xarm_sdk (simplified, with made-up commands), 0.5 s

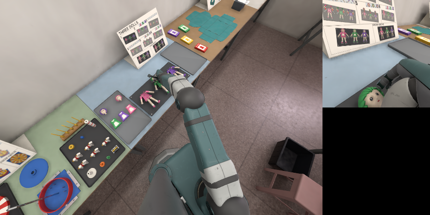R 287 735 834, -30 37 -88, 79 61 -2, 26, tips 15 18 124, 15 73 125, 7 44 63. Base. Head 53 66. Camera -24 221 1601, 24 33 -91, 80 -60 0
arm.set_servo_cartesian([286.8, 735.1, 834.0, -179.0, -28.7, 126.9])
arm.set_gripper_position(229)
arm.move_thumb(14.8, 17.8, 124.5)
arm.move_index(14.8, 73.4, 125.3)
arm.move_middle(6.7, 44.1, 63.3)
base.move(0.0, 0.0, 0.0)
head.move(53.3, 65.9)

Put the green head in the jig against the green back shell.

arm.set_servo_cartesian([287.2, 735.1, 833.4, -179.0, -28.7, 126.8])
arm.set_gripper_position(297)
arm.move_thumb(14.6, 11.7, 124.5)
arm.move_index(14.9, 80.0, 125.3)
arm.move_middle(6.6, 44.1, 64.7)
head.move(53.2, 65.9)
